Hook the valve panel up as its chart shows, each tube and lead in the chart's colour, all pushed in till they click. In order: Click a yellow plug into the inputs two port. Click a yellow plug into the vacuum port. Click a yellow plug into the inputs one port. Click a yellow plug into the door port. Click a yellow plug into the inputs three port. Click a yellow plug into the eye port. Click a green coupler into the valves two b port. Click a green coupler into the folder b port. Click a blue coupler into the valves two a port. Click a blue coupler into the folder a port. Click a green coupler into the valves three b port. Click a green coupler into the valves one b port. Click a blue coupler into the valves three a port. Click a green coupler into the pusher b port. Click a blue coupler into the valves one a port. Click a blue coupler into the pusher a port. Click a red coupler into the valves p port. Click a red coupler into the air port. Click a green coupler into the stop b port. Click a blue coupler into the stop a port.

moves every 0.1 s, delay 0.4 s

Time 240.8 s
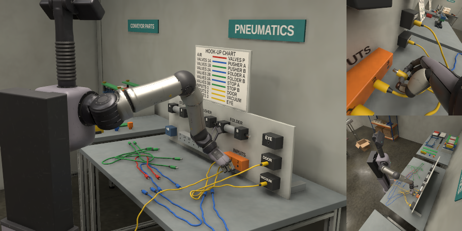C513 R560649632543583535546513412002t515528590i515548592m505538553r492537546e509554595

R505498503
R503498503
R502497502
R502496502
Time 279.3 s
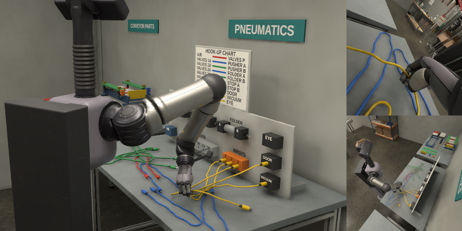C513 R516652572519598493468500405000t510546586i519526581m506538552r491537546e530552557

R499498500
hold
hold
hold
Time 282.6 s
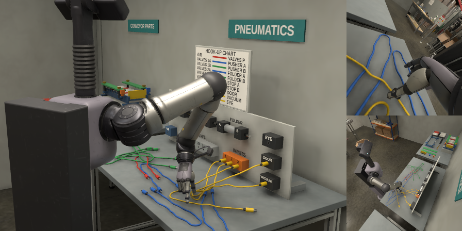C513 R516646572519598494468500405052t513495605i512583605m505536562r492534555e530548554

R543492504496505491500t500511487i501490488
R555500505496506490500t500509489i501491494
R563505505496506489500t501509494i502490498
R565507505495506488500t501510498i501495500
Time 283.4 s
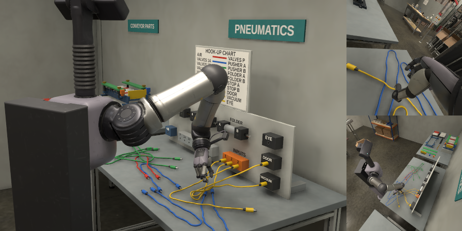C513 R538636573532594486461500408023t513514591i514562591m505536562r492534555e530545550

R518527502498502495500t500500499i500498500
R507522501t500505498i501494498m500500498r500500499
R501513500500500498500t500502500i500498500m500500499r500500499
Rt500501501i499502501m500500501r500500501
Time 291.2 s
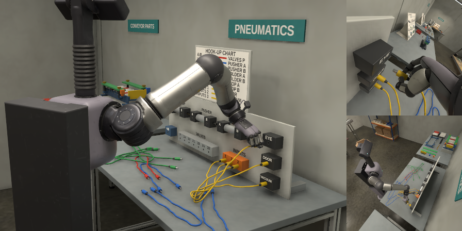C513 R577612593531594516546500411003t515528590i516549592m505537553r492536548e526536546

R505498503501499498500
R505498503
R505498503
R504498503
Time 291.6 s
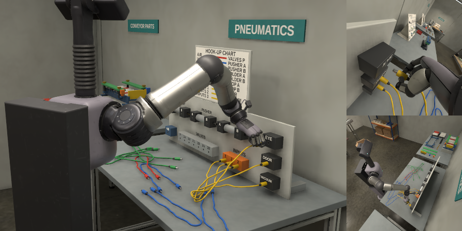C513 R579611594533593518547500412003t515528590i516549592m505537553r492536548e526536547

R504499503
R504499503
R504499503
R504499503
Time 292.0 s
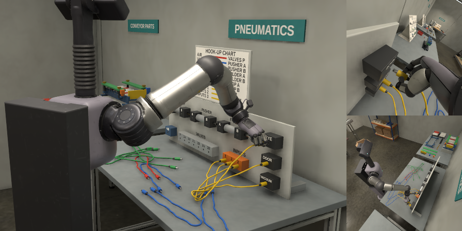C513 R581611595533592518547500412003t515528590i516549592m505537553r492536548e527537548

R504499503
R504499503
R504498503
R503498503
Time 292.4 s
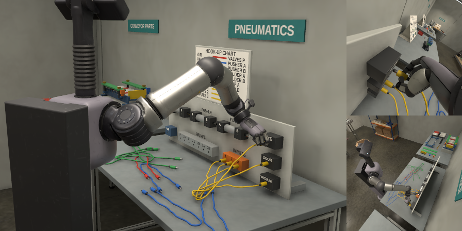C513 R583611597534592518547500412003t515528590i516549592m505537553r492536548e527538549

R503498503
hold
hold
hold
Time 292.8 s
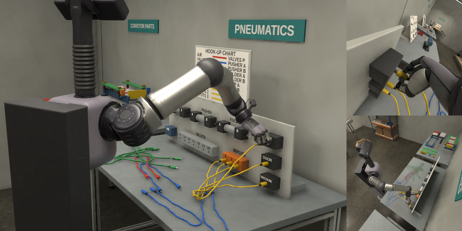C513 R584611597533593518547500412003t514528590i515549592m505537553r492536548e527539550

hold
hold
R502499505
R503500508
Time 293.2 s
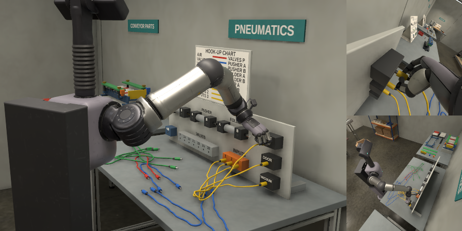C513 R585611597533593518547500412003t514528590i515549592m505537553r492536548e527539550

R505500510
R506500511
R507499512
R507500512
R505499512
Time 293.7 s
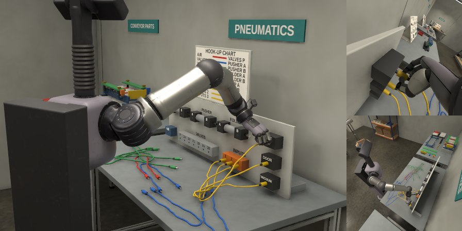C513 R585611598533593518547500412002t514529590i515549592m505537553r492536548e527540551

hold
R504499512
hold
R503499511
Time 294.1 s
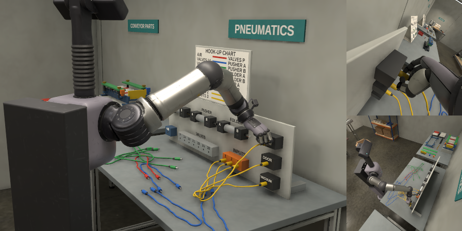C513 R586611599534593518547500411002t513530589i515550592m505537553r492536548e527542553

hold
hold
R503499510t504516491i504481488
R502499509t501506497i501492497
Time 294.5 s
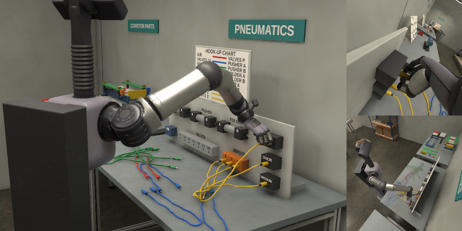C513 R586611599534593518546500411002t512530589i515551592m505537553r492536548e527542554

R501499507t500499500i500499500
R500500505t501497500i500501500
R497500502t501495501i500501499
R495499498t500494501i500501499
R493497496t501491502i500504498m500499504r500499503
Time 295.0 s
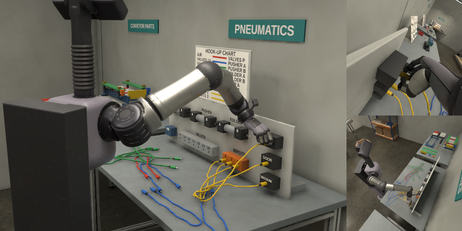C513 R587611600534592518547500412002t511531589i514554593m505537553r492536548e527542553

R491496494i500504498m500500505r500499504
R488493492t502496500m500500505r500499505
R485490490i500501500m500500505r500499505
R480484489t501499500m500500504
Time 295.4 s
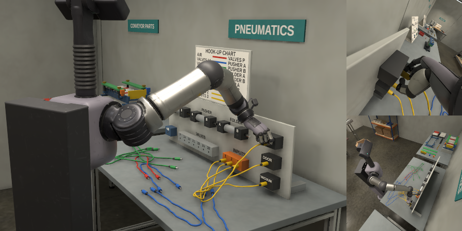C513 R586611600534592518548500412011t512524590i514558592m505537554r492535548e527540552

R476480487500501500500t501502500i500496500m500500503
R470477485500502500500t501505499i501495499m500500501
R464478482t500502500i500497500m500500501
R458482480499503501500t500506498i501495498m500500499
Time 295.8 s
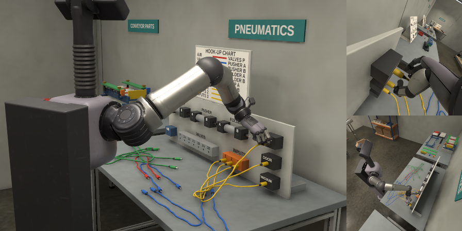C513 R582608597534592518548500412016t514520590i514560591m505537561r492534554e526536548

R454488480t500499501i500501501m500500501
R460494484t500503499i501496499m500500499r500500499e489484486
R469498488500502500500t500497501i500502501m500500501r500500501
R482499493i499502501r500500501
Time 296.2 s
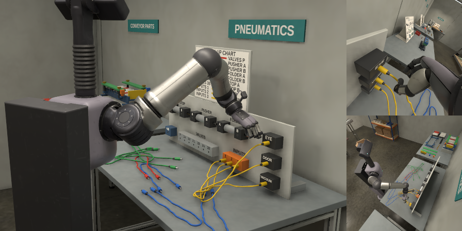C513 R569601590534592518545500411008t514525589i515555590m505537561r492534555e523529540

R491500497
hold
hold
hold
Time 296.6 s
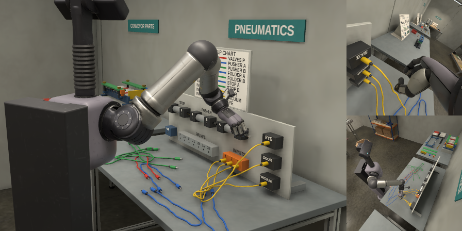C513 R559600586534592517544500410010t514523590i515556591m505537562r492534555e520525536

hold
B502504500
B506510500
B510518500
B514525500
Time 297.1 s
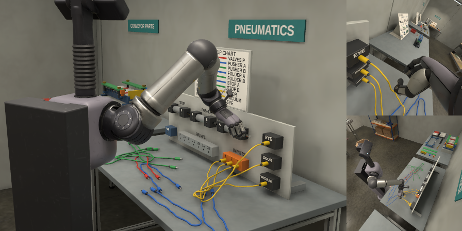C513 R559600586534592517543500410012t514522590i514557592m505537562r492534556e520524536

B517532500
B521538500
B524544500
B528549501
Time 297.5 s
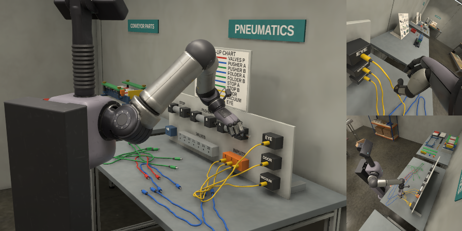C513 R555600592534593517543500410012t514522590i514557592m505537562r492534556e516524543

B530554501
B532558500
B534561500
B536563500
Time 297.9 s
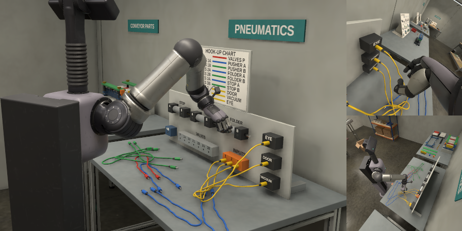C513 R547600607534593517543500410012t514522590i514557592m505537562r492534556e506524560

B536565501
B536565500
B536565500
B535564500
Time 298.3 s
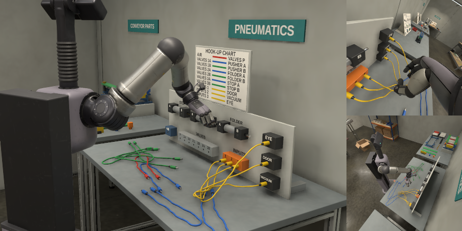C513 R533600631534592517544500410012t514522590i514557592m505537562r492534556e492524585

B534562501
B533558501
B531555500
B528550500
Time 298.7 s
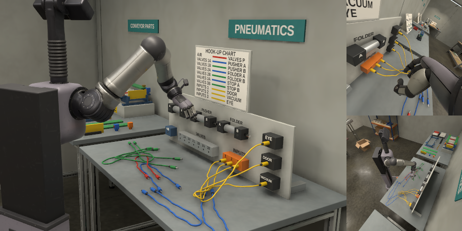C513 R517600658534593517544500410012t514522590i514557592m505537562r492534556e477524612

B525545500
B522539500
B518533500
B514527501
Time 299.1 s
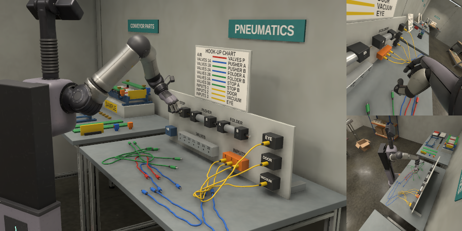C513 R504600683534593517544500410012t514522590i514557592m505537562r492534556e463525635

B511520501
B507512500
hold
hold
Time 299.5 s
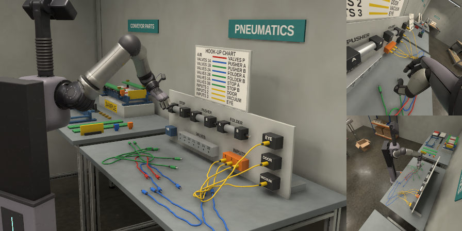C513 R494600698534593517544500410012t514522590i514557592m505537562r492534556e455524649

hold
hold
hold
hold
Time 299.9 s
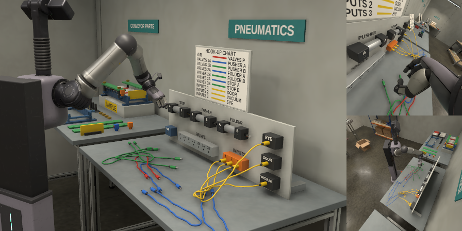C513 R492600702534593517544500410012t514522590i514557592m505537562r492534556e453524652

hold
hold
R493504499500503501500
R485510498499507501500
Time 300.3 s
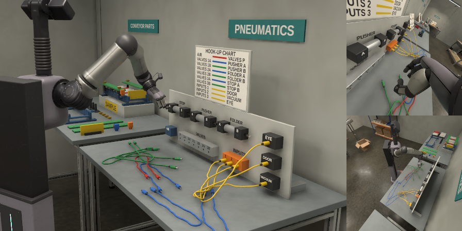C513 R492600702534593517544500410012t514522590i514557592m505537562r492534556e453524652

R473520496498512502500
R464528495498517503500
R456535493499521504500
R452539492499523505500
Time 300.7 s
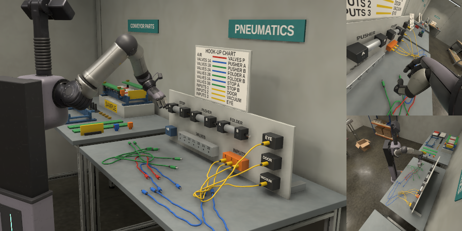C513 R491601702534593516542501409012t514522590i514557592m505537562r492534556e453525653

R450540491499524505500
R450540491499524506500
R450540491500524506500
R450540491501524506500
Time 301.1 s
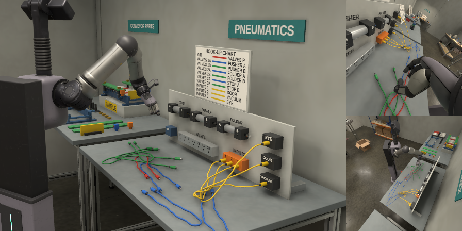C513 R479611700533594508523500403012t514522590i514557592m505537562r492534556e454527661

R451541491501524505500
R454541492501523505500
R461542493501520505500
R471541495501516504500
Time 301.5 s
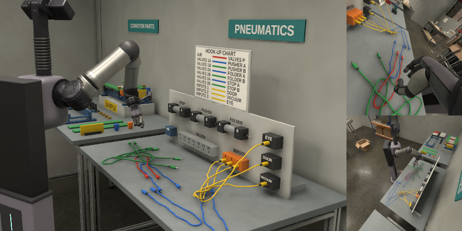C513 R462625696528596499495500400012t514522590i514557592m505537562r492534556e455534670

R482535496501511503500
R491527498
R497516500501503501500
R499507500
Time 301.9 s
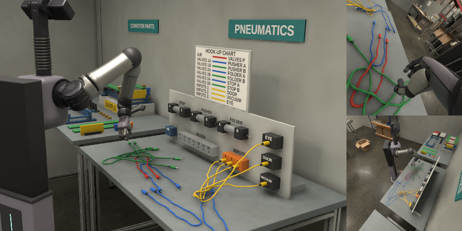C513 R447639693522597493469500405012t514522590i514557592m505537562r492534556e457542676

hold
hold
hold
R501502499500499500500
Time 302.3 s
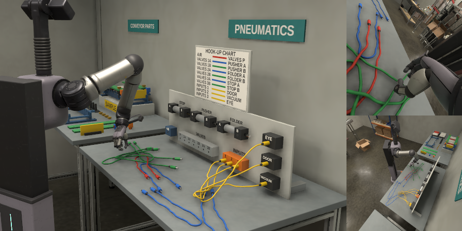C513 R444648693519598492462500407012t514522590i514557592m505537562r492534556e458547679

R504505497500498500500
R509511494500497499500
R512515491500496499500
R512517491500495499500
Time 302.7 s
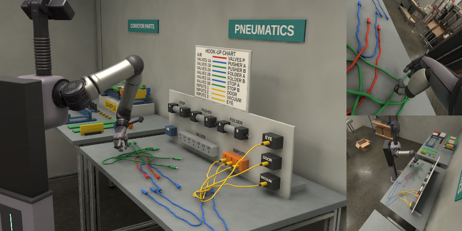C513 R445649693519598492462500407012t514522590i514557592m505537562r492534556e458547679

R510517493500496500500
R506515496500497500500
R502514497
R500510499
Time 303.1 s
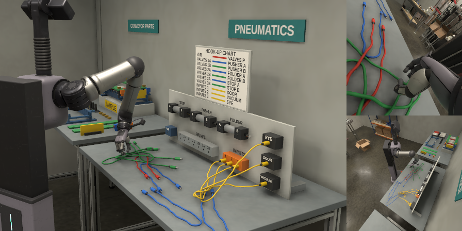C513 R448653690520598493466500406012t514522590i514557592m505537562r492534556e459550679

R499507500
hold
hold
hold
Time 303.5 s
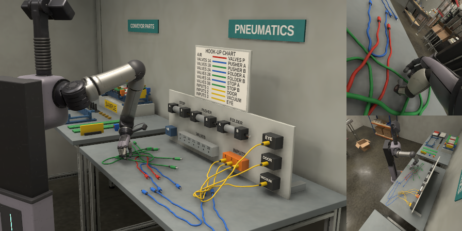C513 R450659689520598493469500405012t514522590i514557592m505537562r492534556e460553680

Rt500505500i501495500
hold
Ri501495500
Ri500495500
Ri500495500
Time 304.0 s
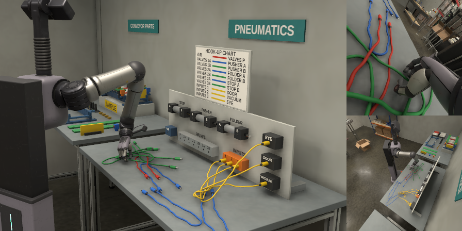C513 R450659689520598494469500405011t514523590i514556592m505537562r492534556e459554681

Rt500501500i500495500
R499500500t500502500i501495500
Rt500503500i501495499
Rt500504500i501495499
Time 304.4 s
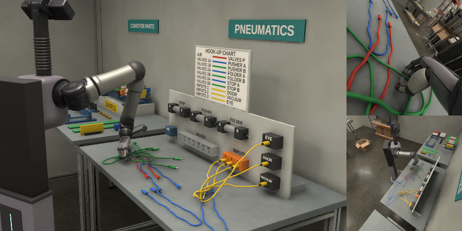C513 R450659689520598494469500405003t514527590i515549592m505537562r492534556e459554681

Rt500504500i501495499
Rt500505500
Rt501505497i501495496
Rt502515491i503486489m500500498r500500498
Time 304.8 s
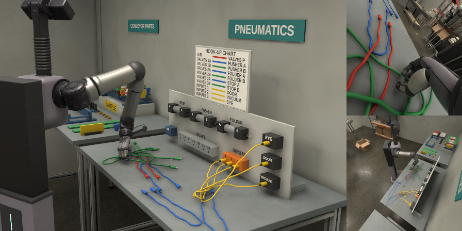C513 R450660689520598494469500405000t514529591i516545592m505537562r492534556e459554681

Rt503523484i504479481m500500497
Rt504525482i505477479r500500497
Rm500500497
Rr500500498
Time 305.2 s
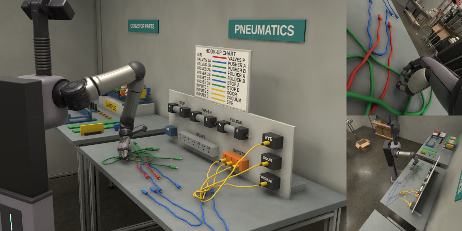C513 R450660689520598494469500405000t515530591i516544593m505537562r492534555e459554681

Rt504524481m500500497r500500498
Rr500500498
Rm500500497r500500498
Rr500500498
Rt504525481i506477478m500500498r500501498
R498498500m500500498r500501498
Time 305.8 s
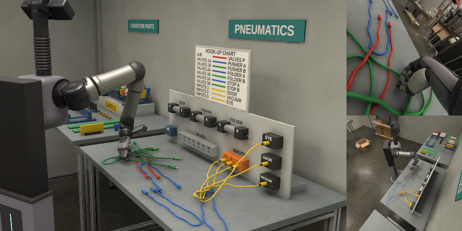C513 R450660689520598494469500405000t514531591i516544592m505537557r492534551e459554681

R498495501m500501498
R494491503r500501499
R489487505r500501499
R482485508
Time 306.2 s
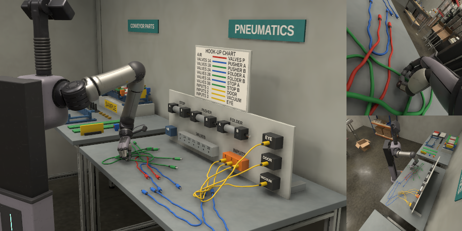C513 R450660689520598494469500405000t514531591i516544593m505537554r492535548e459554681

R476484510r500501499
R469485513
R464485516500501500500
R461485519500502500500
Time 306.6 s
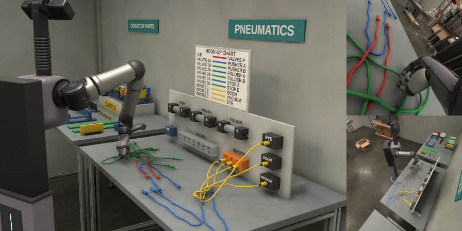C513 R446655691520598494469500405000t514531591i516544593m505538553r492536547e458552681

R458485521500503500500
R457485522500504500500
R456486523500504500500e478497520
R456485524500504500500
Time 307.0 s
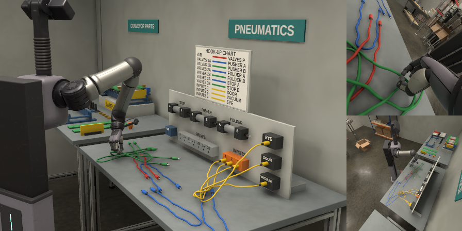C513 R436651696520598493468500405000t514531591i516544593m505538553r492536547e454549685

R456485524500504500500
R456485524500503501500
R458486522500503501500
R464488519500503501500
